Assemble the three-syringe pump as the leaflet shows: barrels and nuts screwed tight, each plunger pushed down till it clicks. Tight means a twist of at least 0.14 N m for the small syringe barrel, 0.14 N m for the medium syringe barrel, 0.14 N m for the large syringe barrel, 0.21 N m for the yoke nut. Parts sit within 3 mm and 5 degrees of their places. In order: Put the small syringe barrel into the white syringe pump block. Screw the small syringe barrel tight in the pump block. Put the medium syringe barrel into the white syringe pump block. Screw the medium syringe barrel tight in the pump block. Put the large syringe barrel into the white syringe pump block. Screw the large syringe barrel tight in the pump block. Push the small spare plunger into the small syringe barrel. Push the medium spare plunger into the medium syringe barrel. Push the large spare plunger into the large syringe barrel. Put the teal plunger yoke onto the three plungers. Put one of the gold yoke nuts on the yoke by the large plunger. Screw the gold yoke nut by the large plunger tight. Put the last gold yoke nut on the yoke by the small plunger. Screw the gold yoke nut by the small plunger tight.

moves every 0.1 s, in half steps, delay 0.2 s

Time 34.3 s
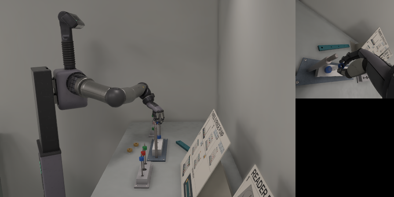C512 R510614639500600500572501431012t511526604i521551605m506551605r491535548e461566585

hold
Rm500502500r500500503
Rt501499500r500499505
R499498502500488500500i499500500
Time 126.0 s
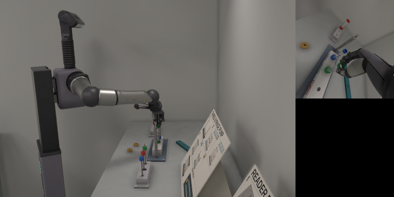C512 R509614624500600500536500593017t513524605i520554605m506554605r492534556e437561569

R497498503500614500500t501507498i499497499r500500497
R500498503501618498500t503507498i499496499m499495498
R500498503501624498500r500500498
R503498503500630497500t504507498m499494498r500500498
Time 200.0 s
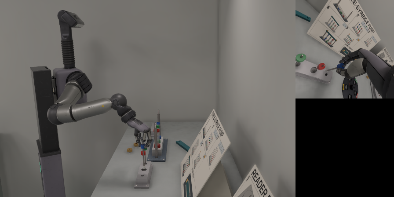C512 R493606542500600500591500459014t513524604i520550605m506552605r492535548e400579568

R552438617500486500500t501510498i499495499
R554438618500484500500t501511497m499494498
R553440620500484500500i499494498
R547444623502484501500t501512497
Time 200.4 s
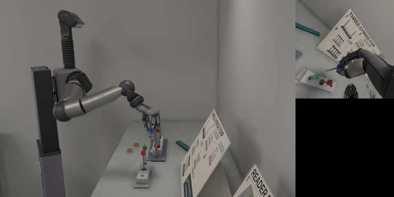C512 R502595560500600500594500467013t513525605i520550606m506552605r492536547e407575566

R540450628502484501500
R534456632500484500500t501510497i499496498
R524466637500484500500i499495498
R514476639500482500500
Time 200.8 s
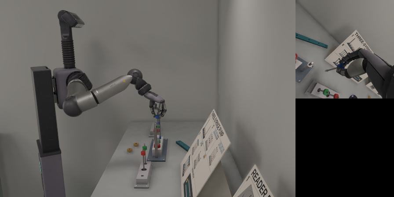C512 R509586580499600500597500476013t513525605i520550605m505551606r492536547e418570565

R507484641500482500500t501511497
R499492642500482500500
R493498642500484500500
R490502642501484498500
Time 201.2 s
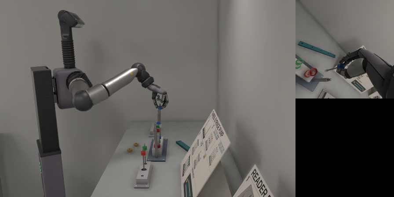C512 R512582603500600499599500485013t513525604i520550605m505551606r492536547e429565567

R489502641501484498500
R489502636502484501500
R490508616502486501500
R492518583502490501500
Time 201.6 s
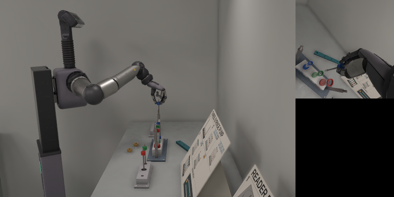C512 R511582626500600500600500494013t513525604i520550605m505551606r492536547e440559570

R493522547
R496516520
hold
hold
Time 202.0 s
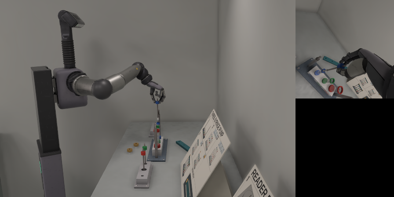C512 R510585639499600500600501500013t513525604i520550605m505551606r492536547e448554575

hold
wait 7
R502502501t500511496m500494497
R503506500
R503510500
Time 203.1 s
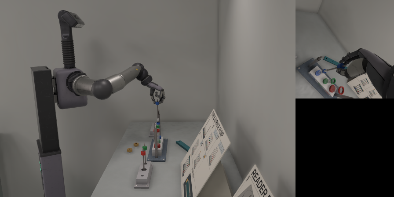C512 R510586640500600500600500500013t513525604i520550605m505551606r492536547e449554575

R500512500
R499512502
R499514502
R499510502
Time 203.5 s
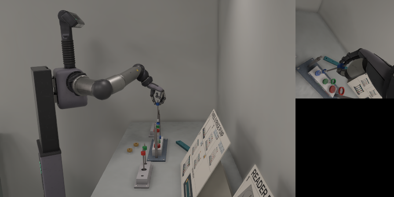C512 R511587639500600500600500500013t513525604i520550605m505551605r492536547e448555575

R499506502
hold
hold
hold
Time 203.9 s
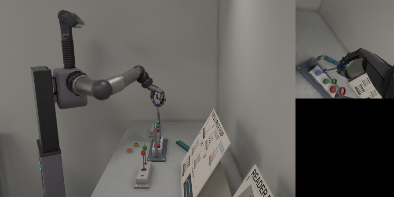C512 R511589639500600500600500500013t513525604i520550605m505551605r492536547e448555575

hold
hold
R497498500
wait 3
R497516503t501513496i499494498m500493497
R496532505t501516495i499492497m500491496
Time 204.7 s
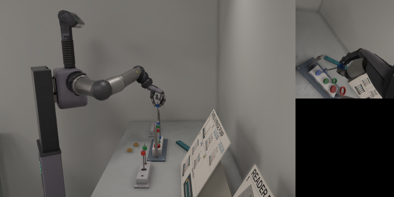C512 R511589639500600500600500500013t513525604i520550605m505551605r492536547e448555574

R495550506t501517495
R496560505
R496568505i498493498
R497566503
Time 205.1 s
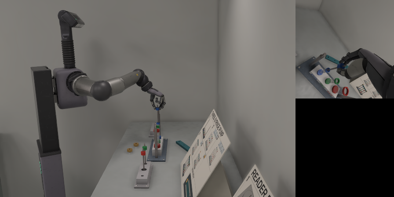C512 R510595640500600500600500500012t512525604i520549605m506551605r492536547e448556574

R499556502
R499542502
R499530502
R499524502
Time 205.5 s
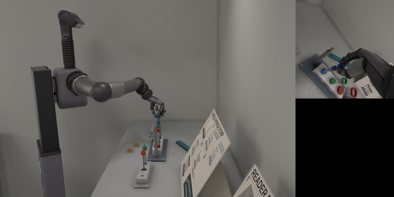C512 R510606640500600500600500500012t512525604i520549605m506551605r492536547e448557574

R499518502
hold
R497514500499498502500t503517495
hold
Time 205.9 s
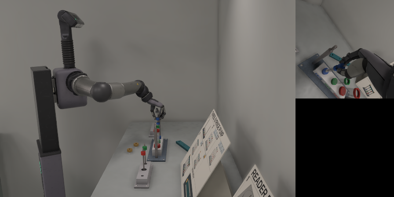C512 R510608640501600501600499500012t512525604i520549605m506551605r492536547e448557574

hold
hold
R499506502t501508498i499496499m499495499
R499500502t499500500i500499500m500499500
Rt500499500i500501500m500501500
